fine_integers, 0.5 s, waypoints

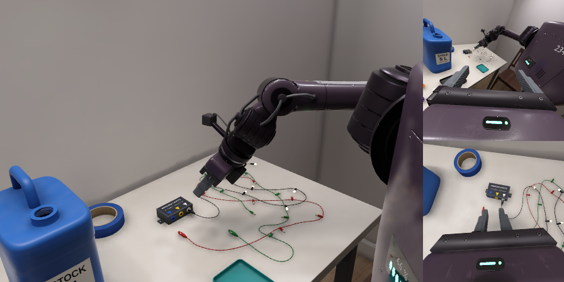R 345 -503 114, 54 -23 -81, -45 -89 -5, 24. L 336 94 327, -23 -96 -18, -95 17 27, 110. Camera 283 202 561, 5 -91 -42, -100 -4 -3
34460,-50252,11438,28141,-6899,9331,2389,33616,9435,32703,13186,-12530,7617,11000

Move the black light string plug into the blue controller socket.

35864,-52461,6870,26337,-10876,7251,2389,33650,9415,32694,13173,-12534,7621,11000
